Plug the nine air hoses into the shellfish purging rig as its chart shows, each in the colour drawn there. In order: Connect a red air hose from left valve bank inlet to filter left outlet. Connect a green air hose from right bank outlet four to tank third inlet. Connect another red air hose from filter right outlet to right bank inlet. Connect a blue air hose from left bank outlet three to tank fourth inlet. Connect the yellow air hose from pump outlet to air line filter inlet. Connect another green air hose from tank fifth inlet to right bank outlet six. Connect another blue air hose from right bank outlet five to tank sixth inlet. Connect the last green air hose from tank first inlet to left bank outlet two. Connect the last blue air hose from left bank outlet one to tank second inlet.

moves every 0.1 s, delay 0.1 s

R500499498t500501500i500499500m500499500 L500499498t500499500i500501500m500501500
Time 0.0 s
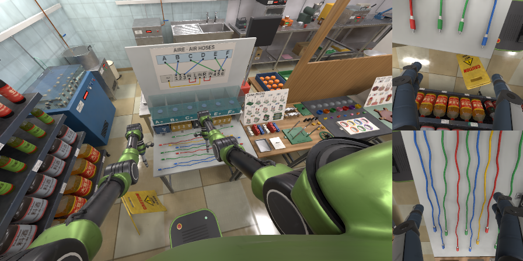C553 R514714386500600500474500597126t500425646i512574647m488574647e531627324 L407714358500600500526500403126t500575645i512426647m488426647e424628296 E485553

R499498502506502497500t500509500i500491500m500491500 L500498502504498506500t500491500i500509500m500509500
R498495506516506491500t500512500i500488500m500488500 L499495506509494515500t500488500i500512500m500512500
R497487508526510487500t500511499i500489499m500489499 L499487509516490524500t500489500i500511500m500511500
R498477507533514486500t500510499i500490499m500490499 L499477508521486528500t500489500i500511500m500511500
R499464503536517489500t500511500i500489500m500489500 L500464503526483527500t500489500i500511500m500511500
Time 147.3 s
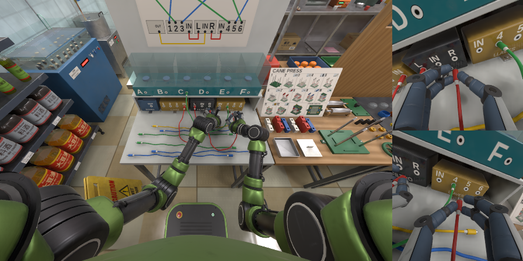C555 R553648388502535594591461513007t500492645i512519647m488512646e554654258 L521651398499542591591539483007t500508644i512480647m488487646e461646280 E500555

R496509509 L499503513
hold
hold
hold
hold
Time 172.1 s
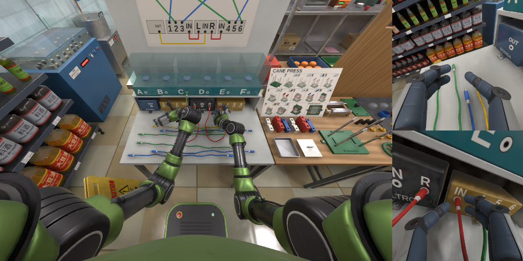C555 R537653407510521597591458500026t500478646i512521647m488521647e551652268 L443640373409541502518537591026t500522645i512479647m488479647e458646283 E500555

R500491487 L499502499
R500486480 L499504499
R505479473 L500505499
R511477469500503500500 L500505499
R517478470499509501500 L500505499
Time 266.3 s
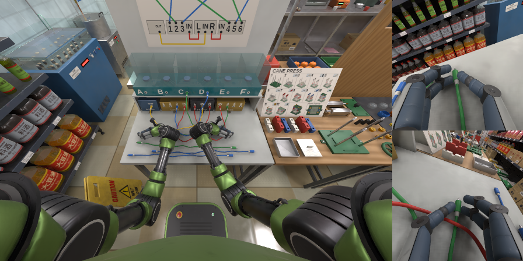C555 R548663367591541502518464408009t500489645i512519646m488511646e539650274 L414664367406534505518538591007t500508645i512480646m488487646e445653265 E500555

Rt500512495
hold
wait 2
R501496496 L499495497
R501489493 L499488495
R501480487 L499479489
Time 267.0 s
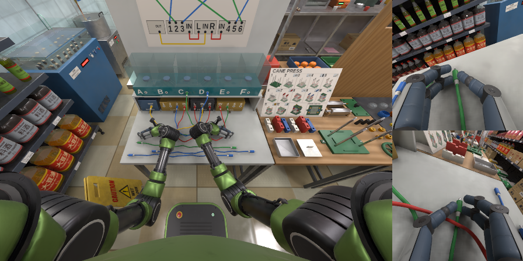C555 R548663367591541501517464408008t500491645i512520646m488512646e539650274 L414664366406534504518539590007t500508645i512480646m488487646e445653265 E500555

R501475479 L500474481
R501471466500499500500 L501471467
R501471454500497500500 L501471455500502500500
R500475445500493500500 L501475447500505500500
R499481443499491499500 L501481445500507500500
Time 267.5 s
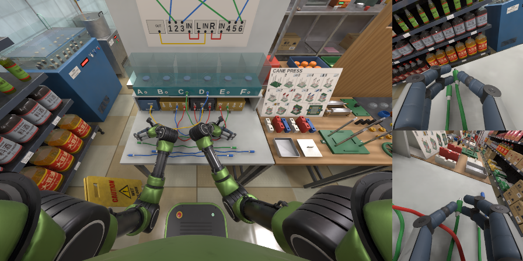C555 R548654357591541502519464409008t500491645i512520646m488512646e541651268 L414654357406534505519538590007t500508645i512480646m488488646e444654257 E500555

R499488452499491499500 L501488454500507500500
R499493465500493499500 L500492466500505500500
R500497481500496500500 L500496482500503501500
R500499492 L500499492
hold
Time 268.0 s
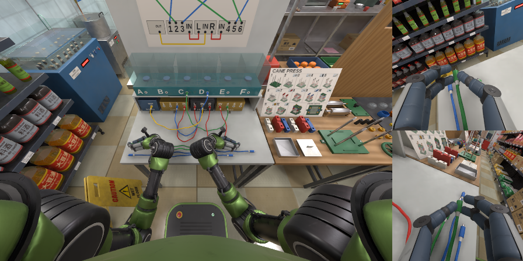C555 R548648339590541513529463412008t500491645i512520646m488512646e549654253 L415648340407535514527538588007t500508645i512480646m488488646e439654240 E500555

hold
hold
hold
hold
hold
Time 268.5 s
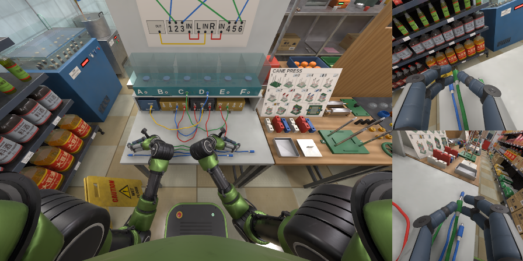C555 R548648339590541513529463412008t500491645i512520646m488512646e549654252 L415648339407534514527538588007t500508645i512480646m488488646e439654239 E500555

R502497501500498500500 L508495502500503500500
R503493503500495500500 L517490506500507500500
R506488507500491500500 L531482512500512500500
R508484510500488500500 L543477516500517500500
R510481514500484500500 L553474520500519500500
R512480516500482500500 L558475522500521500500
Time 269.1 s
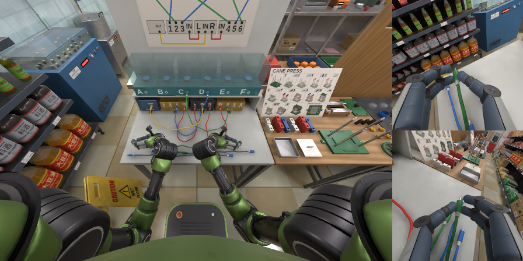C555 R549645341589541520537463415008t500491645i512520646m488512646e550654251 L423644343409534524537538585007t500508645i512480646m488488646e439654241 E500555

R513481518500481500500 L560477523500520500500
R514483519500481500500 L561479523500520500500
R515485520500481500500 L562481523500519500500
R516488521500481500500 L562483523500519500500
R516490521500481500500 L562485523500519500500
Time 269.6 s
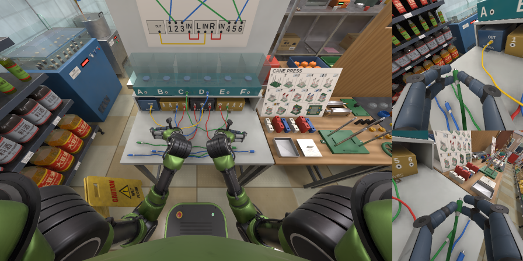C555 R554638350580541543558462428008t500491645i512520646m488512646e553654248 L449634353420534550560539570007t500508645i512480646m488488646e444654251 E500555

R516492521500481500500 L563486523500519500500
R516494522500481500500 L563487524500519500500
R517497522500481500500 L563488524500518500500
R517499523500481500500 L562489524500518500500
R517501523500481500500 L563490524500519500500
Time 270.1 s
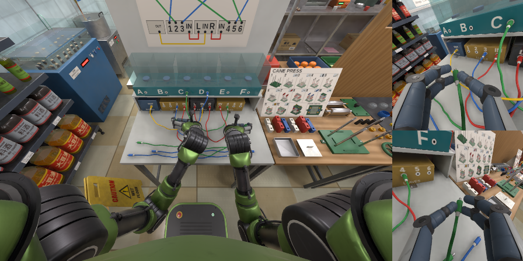C555 R561635360565542563576462447008t500491645i512520646m488512646e553654246 L476628364436534569576539551007t500508645i512480646m488488646e453652262 E500555

R516503523500480500500 L562491525500519500500
R516504523500480500500 L562491525500520500500
R516506524500480500500 L562492526500520499500
R515508524500481500500 L562493526500521499500
R515510523500481500500 L561494527500521500500
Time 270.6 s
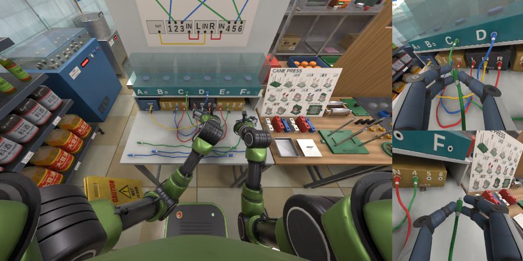C555 R568636370545542579588462471008t500491645i512520646m488512646e552654250 L503625376457534584587540528007t500508645i512480646m488488646e464648272 E500555

R514512523500481500500 L561494527500522500500
R514513523500481500500 L559495528500523500500
R513514522499481500500 L557496529500523500500
R512515522499481500500 L553497530500521499500
R511517522500482500500 L549497531500517499500
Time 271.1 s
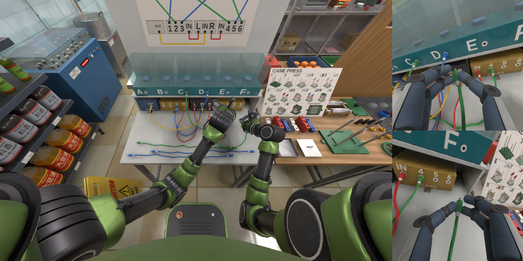C555 R573642381521542588592462496008t500491645i512520646m488512646e555653259 L530623388485534593592540500007t500508645i512480646m488488646e472642282 E500555

R510520523500485500500 L538499530500511499500
R509523523500490500500 L525501528
R507520520 L512504525
R504515514500498500500 L504504521
R501507508 L500503513
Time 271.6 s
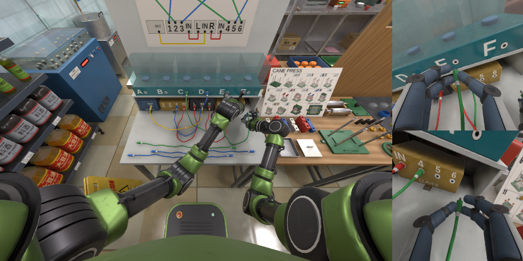C555 R577651391503543590591462515008t500491645i512520646m488512646e560651269 L546623400500534594591540486007t500508645i512480646m488488646e479634291 E500555

hold
hold
hold
hold
hold
hold
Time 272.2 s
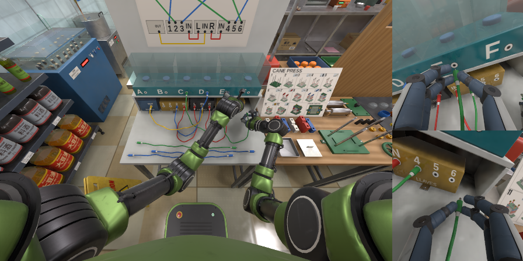C555 R578653393503543590591462515008t500491645i512520646m488512646e561651270 L546624404500534594591539485007t500508645i512480646m488488646e479633293 E500555

hold
hold
L498499499
hold
R498499499
L498499499
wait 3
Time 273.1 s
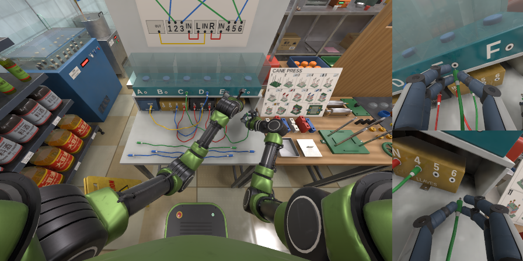C555 R578653393503543590591462515008t500491645i512520646m488512646e561651270 L546624404500534594591539485007t500508645i512480646m488488646e479633293 E500555

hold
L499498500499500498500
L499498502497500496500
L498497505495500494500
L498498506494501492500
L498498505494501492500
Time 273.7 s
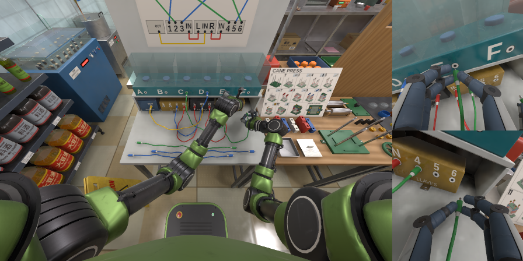C555 R578653393503543590591462515008t500491645i512520646m488512646e561651270 L546624405502537593592535484007t500508645i512480646m488488646e479633294 E500555

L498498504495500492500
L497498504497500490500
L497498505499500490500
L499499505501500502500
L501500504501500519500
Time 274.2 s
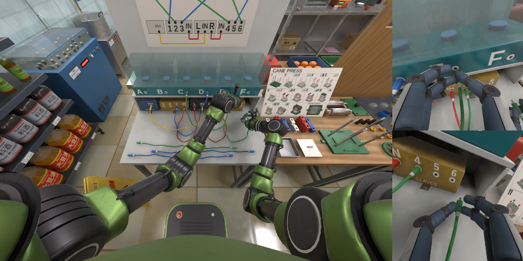C555 R578653393503543590591462515008t500491645i512520646m488512646e561651270 L545624408508542591596521482000t500503643i512480646m488496643e478632297 E500555

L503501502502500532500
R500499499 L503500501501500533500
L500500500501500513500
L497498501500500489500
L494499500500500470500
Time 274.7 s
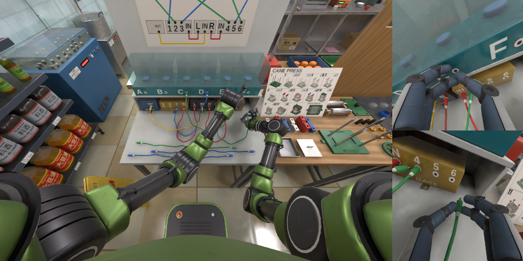C555 R578653393503543590591462515008t500491645i512520646m488512646e560651270 L546624409496540591586548483000t500502643i512480646m488497642e482627299 E500555

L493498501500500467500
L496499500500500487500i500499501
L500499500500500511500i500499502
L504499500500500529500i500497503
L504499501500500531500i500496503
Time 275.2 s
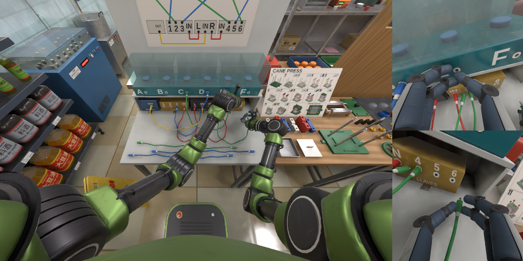C555 R578653393503543590591462515008t500491645i512520646m488512646e561651270 L546624409502541591593533483000t500502643i512481646m488497642e479631298 E500555

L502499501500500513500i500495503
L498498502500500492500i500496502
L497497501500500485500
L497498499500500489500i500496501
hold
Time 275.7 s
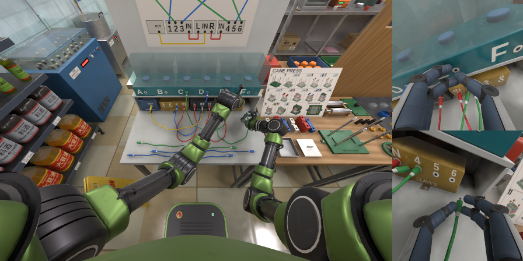C555 R578653393503543590591462515008t500491645i512520646m488512646e561651270 L546624409499541591590540483000t500502643i512482648m488497642e482628299 E500555

hold
Li500496501
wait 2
L499497490500499500500t500518503i500503498m500484504
L499494479500498500500t500520503i500500498m500481504
L500491461501495500500m500483503
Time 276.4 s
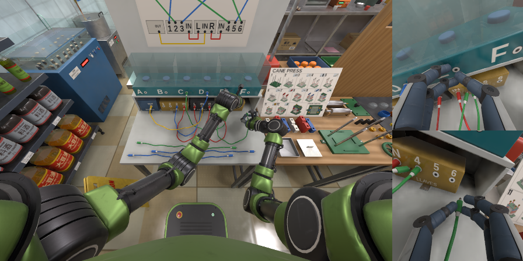C555 R578653393503543590591462515008t500491645i512520646m488512646e561651270 L546624408500541591591539483001t500505643i512480648m488496643e481629298 E500555

L500489447501493500500i500498500m500492502
L500487436501491500500m500497501
L497487434500489500500
L485489443500485500500
L471492456501481501500
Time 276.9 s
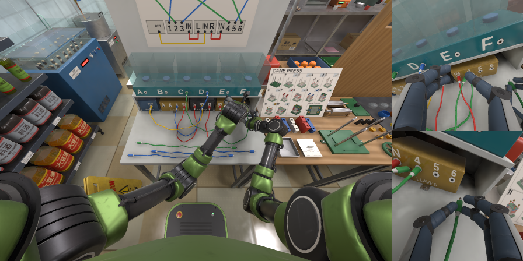C555 R578653393503543590591462515008t500491645i512520646m488512646e561651270 L546620387491540591592539492026t500522646i512479646m488479647e482636287 E500555

L455496469501478501500
L443500477501476501500
L436503480501477501500
L433504480501479501500
L433506478501480501500
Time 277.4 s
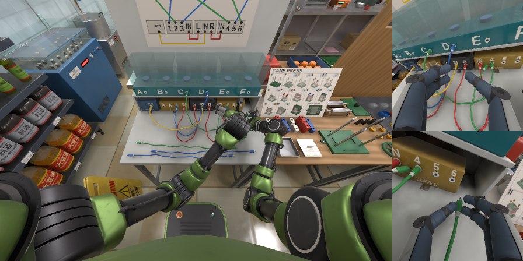C555 R578653393503543590591462515008t500491645i512520646m488512646e561651270 L527618373464539585590539520026t500522646i512479647m488479647e478641278 E500555

L433506477501481501500
L433507477501482501500
L433507476501483501500
L433508476500484500500
L434508475500484500500
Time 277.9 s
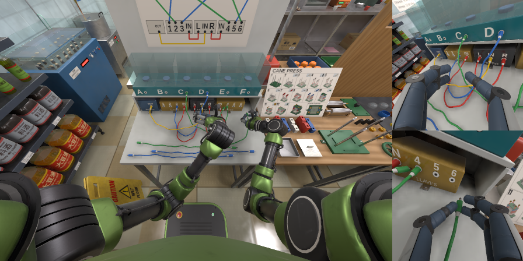C555 R578653393503543590591462515008t500491645i512520646m488512646e561651270 L499621364443537573581540543026t500522646i512479647m488479647e467648271 E500555

L434508476500485500500
L434509475501485501500
L435509475501485501500
L435510475501484501500
R498501497501502500500 L435510475501484501500
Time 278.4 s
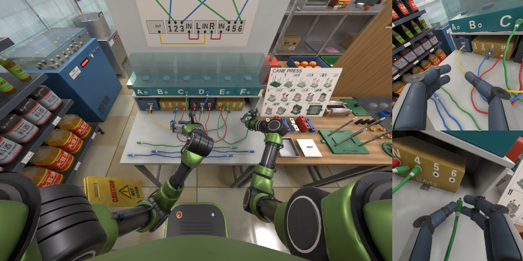C555 R578653393503543590591462515008t500491645i512520646m488512646e561651270 L471625353429537559570539560026t500522646i512479647m488479647e453653261 E500555

R497504495502505500500 L435511476500484501500
R496508491503509500500 L435511476500484501500
R495509488505512500500 L435512476501484501500
R494511486505513500500 L435513476501483500500
R494511486506513500500 L436514476501482501500
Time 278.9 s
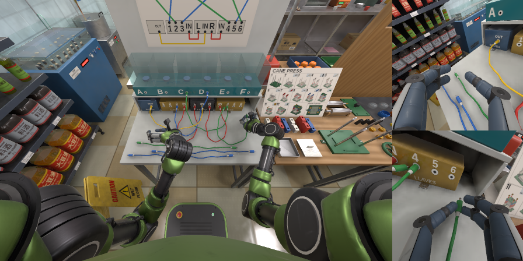C555 R577655391510540591592462506008t500491645i512520646m488512646e558652265 L443630343416536542554540574026t500522646i512479647m488479647e442654249 E500555

R495511489504510500500 L436515477501480501500
R497511492503508500500 L438517480501479501500
R498510495 L443518483501478501500
R499509497 L452517488501479501500
R500509499 L464514492501483501500
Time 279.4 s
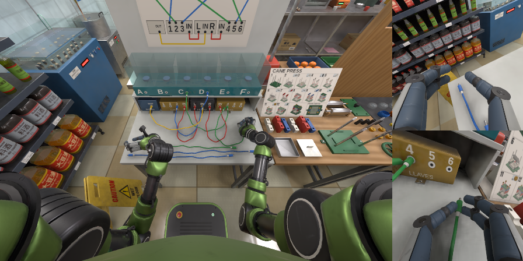C555 R576660387523535591592462491008t500491645i512520646m488512646e554654255 L416636334408535516530539587026t500522646i512479647m488479647e438654239 E500555

R500508499 L476510495501487500500
R500506499 L488506497
L495502498
L499500499500499500500
hold
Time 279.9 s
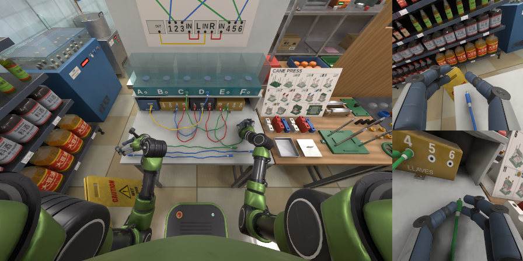C555 R576663387524535591592462491008t500491645i512520646m488512646e554654254 L406641331406534500514538591026t500522646i512479647m488479647e440654239 E500555

hold
hold
hold
L501500500
R501499499
hold
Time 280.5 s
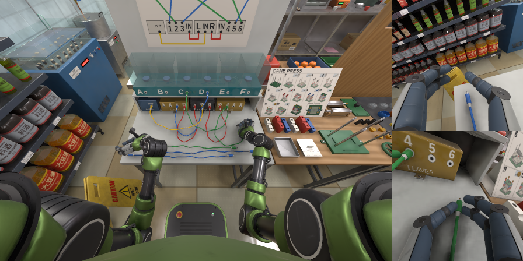C555 R576663387524535591592462491008t500491645i512520646m488512646e554654254 L406641331406534500514538591026t500522646i512479647m488479647e440654240 E500555

L500500499
hold
hold
R499500500t500506498m500490496
R499501500t500501500m500499500
R500502500t500499500i500502500m500501500
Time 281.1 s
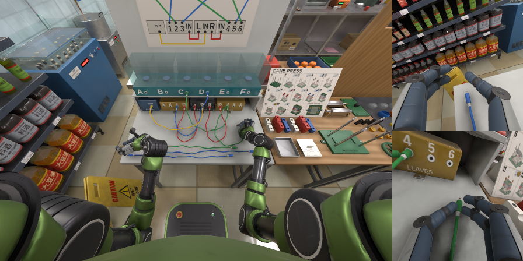C555 R576663387524535591592462491008t500491645i512520646m488512646e554654254 L406641331406534500514538591026t500522646i512479647m488479647e440654240 E500555

R500502499t500497500i500503500m500502500
R500502499i500501500
R500502499i500498500
Rt500499500i500495500
R500502499
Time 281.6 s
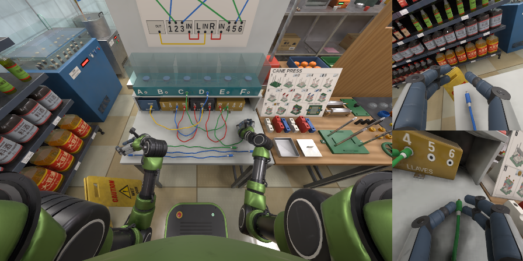C555 R576664387524534591592462490012t500489645i512520647m488515647e554654254 L406641331406534500514538591026t500522646i512479647m488479647e440654240 E500555

R500502499500500500500t500498500
Rm500500499
Ri500499500
hold
Rt500497501
Ri500503500m500491499
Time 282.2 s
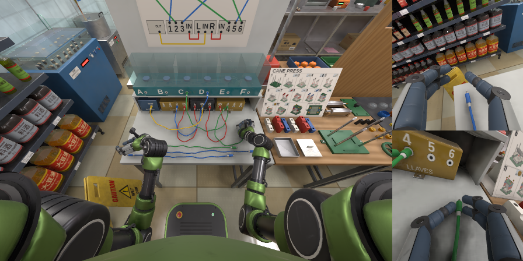C555 R576664388524534591592462490010t500489644i512516646m488515646e554654254 L406641331406534500514538591026t500522646i512479647m488479647e440654240 E500555

Rt500510498m500484495
Rt500518493m500483493
Rm500481491
Rt500513494
Rm500479490
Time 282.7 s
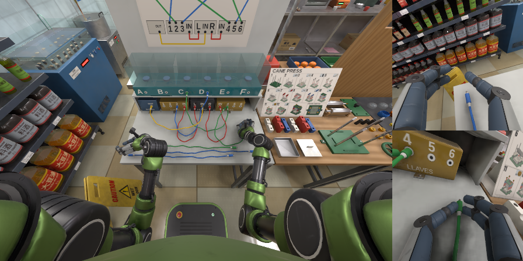C555 R576664388524534591592462490006t500493644i512519647m488514646e554654254 L406641331406534500514538591026t500522646i512479647m488479647e440654240 E500555

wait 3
Rt500511495
hold
hold
R500495498
R500488497
R500479496
R499471496500498500500
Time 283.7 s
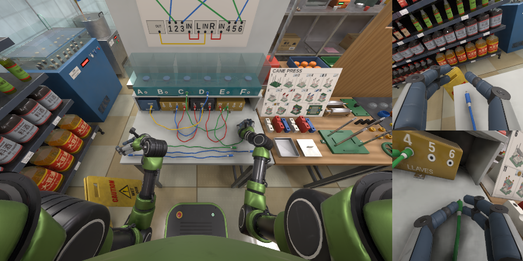C555 R576663387524534591592462491006t500493644i512519647m488513646e554654254 L406641331406534500514538591026t500522646i512479647m488479647e440654240 E500555

R499464495500496500500
R499459494500494500500
R499463494500495500500
R499471496500496500500
R500483497
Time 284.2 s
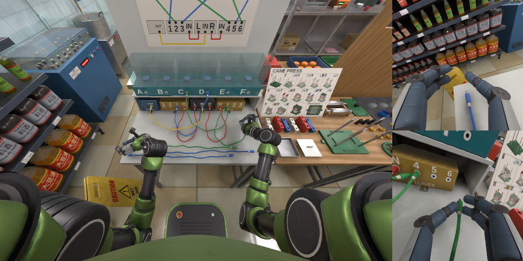C555 R576649385519535592592462495006t500493644i512519647m488513646e555654257 L406641331406534500514538591026t500522646i512479647m488479647e440654240 E500555

hold
R500497499501499500500
hold
hold
R500499499500500500500
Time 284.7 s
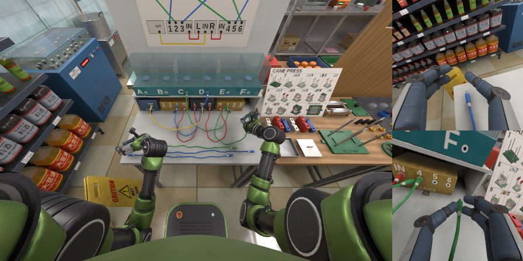C555 R576645385517534593593462497006t500493644i512519647m488513646e556654258 L406641331406534500514538591026t500522646i512479647m488479647e440654240 E500555

hold
R499499499
R496501500500498499500
R492504502500495499500
R489511512500493499500
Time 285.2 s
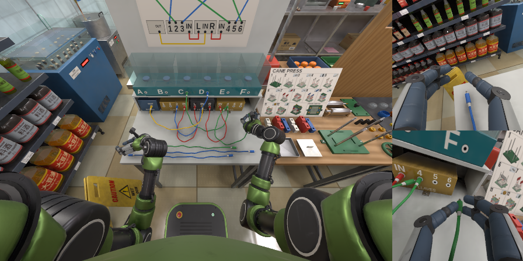C555 R575645385516534593592462498006t500493644i512519647m488513646e556654258 L406641331406534500514538591026t500522646i512479647m488479647e440654240 E500555

R488517524500492499500
R490520533500494499500
R493518536499496499500
R496512532
R498505527500499500500
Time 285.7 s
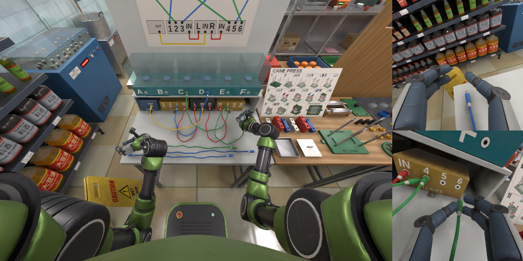C555 R571651395508534594592460506006t500493644i512519647m488513646e558652265 L406641331406534500514538591026t500522646i512479647m488479647e440654240 E500555

R500502521
R500500517
R500499511
hold
hold
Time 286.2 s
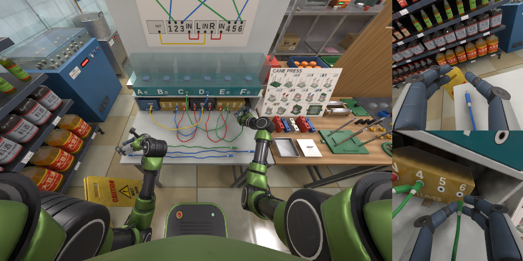C555 R571653404507534594592461507006t500493644i512519647m488513646e560650274 L406641331406534500514538591026t500522646i512479647m488479647e440654240 E500555

hold
hold
hold
hold
R500499500500500502500
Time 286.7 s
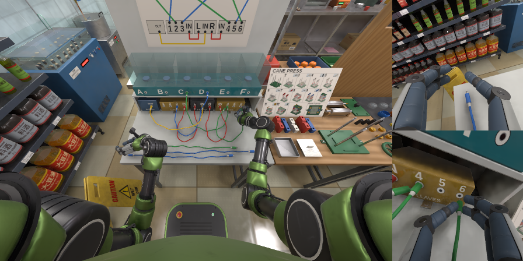C555 R571653405507534594592461507006t500493644i512519647m488513646e560650274 L406641331406534500514538591026t500522646i512479647m488479647e440654240 E500555

R500499502499499504500
R500499504499499507500
R501499505499499508500
R501499505499500508500
R501499504499500507500
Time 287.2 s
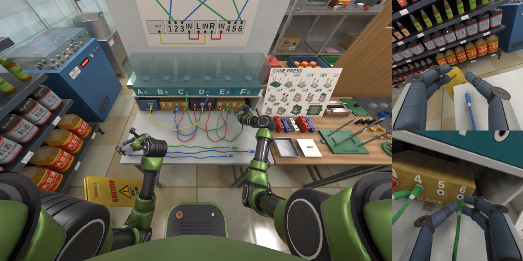C555 R571653406504536593594468509006t500493644i512519647m488513646e561650276 L406641331406534500514538591026t500522646i512479647m488479647e440654240 E500555

R501499504499500509500
R501499505500500510500
R500499505500500498500
R498500503500500482500
R496501502500499468500
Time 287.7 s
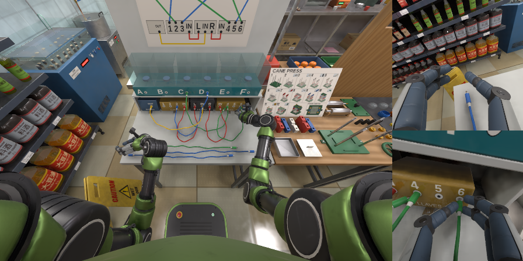C555 R571653408501537593596475509006t500493644i512519647m488513646e562649278 L406641331406534500514538591026t500522646i512479647m488479647e440654240 E500555

R497501502500500466500
R499500503500500486500
R502498503500500510500
R504498503500500529500
R505498503501500532500
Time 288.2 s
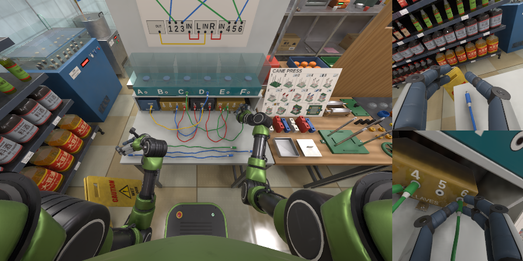C555 R571653409508536593589456509006t500493644i512519647m488513646e560649279 L406641331406534500514538591026t500522646i512479647m488479647e440654240 E500555

R502499503501500513500
R499500502501500490500
R497500502500500472500
R497501502500500469500
R499499502500500487500
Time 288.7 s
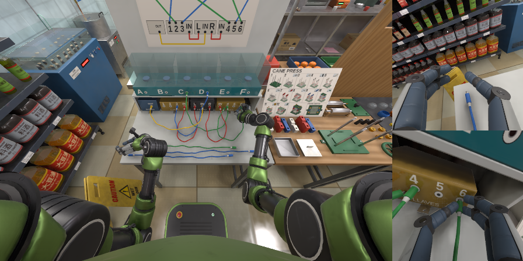C555 R571654410508536593590457509006t500493644i512519647m488513646e561649279 L406641331406534500514538591026t500522646i512479647m488479647e440654240 E500555

R501498502500500507500
R502498500500500515500
R501498499
R500499498
hold
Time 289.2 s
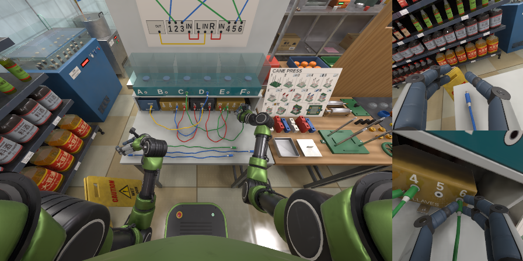C555 R571653409506537593591460509006t500493644i512519647m488513646e561649279 L406641331406534500514538591026t500522646i512479647m488479647e440654240 E500555

R500499499
hold
hold
R500499499t500506498m500489496
R500499498t500501500m500499500
Rt500499500i500502500m500501500
